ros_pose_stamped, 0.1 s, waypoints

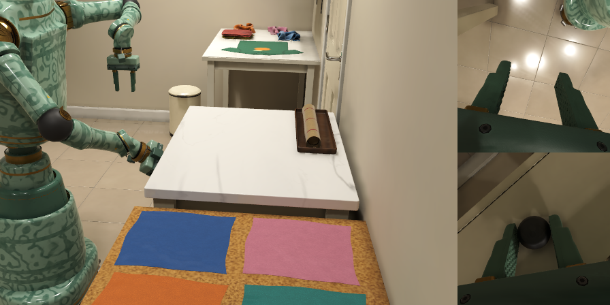R 562 -43 717, 77 33 -55, -1 86 51, 34. L 328 203 928, 1 1 -100, -100 -1 -1, 50. Base. Camera 898 -1647 1461, -9 92 -38, 99 10 2
right_pose: {position: {x: 0.5624, y: -0.0425, z: 0.7169}, orientation: {x: 0.109, y: 0.874, z: 0.240, w: 0.409}}
right_gripper: {position: 0.0340}
left_pose: {position: {x: 0.3282, y: 0.2026, z: 0.9284}, orientation: {x: -0.712, y: 0.702, z: -0.001, w: 0.007}}
left_gripper: {position: 0.0499}
base: {forward: 0.0000, left: 0.0000, turn_left: 0.000}

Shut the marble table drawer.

right_pose: {position: {x: 0.5628, y: -0.0423, z: 0.7165}, orientation: {x: 0.111, y: 0.875, z: 0.241, w: 0.405}}
right_gripper: {position: 0.0600}
left_pose: {position: {x: 0.3279, y: 0.2022, z: 0.9283}, orientation: {x: -0.712, y: 0.702, z: -0.001, w: 0.007}}
base: {forward: -0.0006, left: 0.0001, turn_left: 0.000}
